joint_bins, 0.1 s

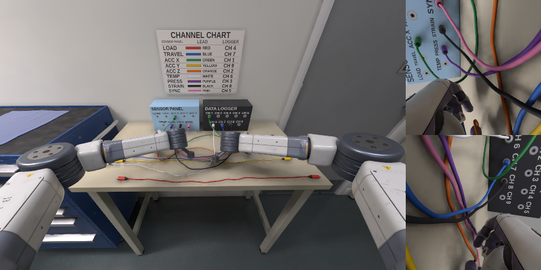R joints 92 30 -102 96 35 -98 45, 638 -224 12, 8 -76 -64, 99 10 0, 11, tips 18 28 107, 17 66 108, 6 43 72, -10 40 65, -22 40 58. L joints 86 29 -93 92 29 -103 40, 645 231 14, 2 77 -64, -100 2 0, 12, tips 17 -28 107, 17 -67 108, 6 -43 74, -10 -40 65, -21 -39 59. Torso joints 552. Base. Head 0 34. Camera 139 0 432, 83 0 -55, 0 -100 0

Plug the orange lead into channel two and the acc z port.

130 129 129 129 129 127 126 30 128 128 128 128 128 128 128 128 128 128 128 128 128 128 128 130 129 129 129 129 127 126 31 128 128 128 128 128 128 128 128 128 128 128 128 128 128 128 128 128 128 128 128 128
